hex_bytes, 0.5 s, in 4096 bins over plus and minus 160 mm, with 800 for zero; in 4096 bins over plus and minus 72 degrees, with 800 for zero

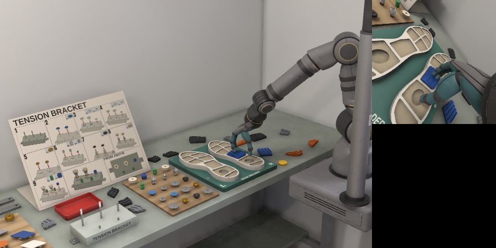R 173 787 1700, 9 99 -9, -68 13 72, 55, tips 13 6 105, 18 74 105, 3 73 106. Base. Camera 844, -1 37 93, 100 4 0

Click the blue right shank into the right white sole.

7FC7F479C8008008004FF8008008008017ED8018007F27F0800800800
